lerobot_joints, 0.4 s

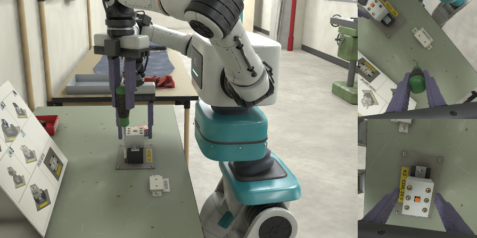R joints 107 25 -100 121 -78 79 5, 328 -58 76, 0 0 -100, 100 -3 0, 82. L joints 147 45 -117 112 131 -92 113, 356 203 255, 0 1 -100, -82 58 1, 29. Torso joints 318. Base. Camera 332 1204 538, -11 -94 -31, -99 11 1
{"right_j1.pos": 107.4, "right_j2.pos": 25.0, "right_j3.pos": -100.5, "right_j4.pos": 121.0, "right_j5.pos": -77.8, "right_j6.pos": 79.4, "right_j7.pos": 5.2, "right_grip.pos": 64, "left_j1.pos": 146.8, "left_j2.pos": 44.7, "left_j3.pos": -117.4, "left_j4.pos": 112.0, "left_j5.pos": 130.5, "left_j6.pos": -92.0, "left_j7.pos": 112.8, "left_grip.pos": 22, "t1.pos": 318.2, "forward.pos": 0.0, "left.pos": 0.0, "turn_left.pos": 0.0}

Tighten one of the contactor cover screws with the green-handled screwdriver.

{"right_j1.pos": 110.6, "right_j2.pos": 27.0, "right_j3.pos": -96.7, "right_j4.pos": 118.9, "right_j5.pos": -72.4, "right_j6.pos": 83.7, "right_j7.pos": 1.6, "right_grip.pos": 64, "left_j1.pos": 146.8, "left_j2.pos": 44.7, "left_j3.pos": -117.4, "left_j4.pos": 112.0, "left_j5.pos": 130.6, "left_j6.pos": -92.1, "left_j7.pos": 112.8, "left_grip.pos": 15, "t1.pos": 318.2, "forward.pos": 0.1, "left.pos": 0.0, "turn_left.pos": 0.0}
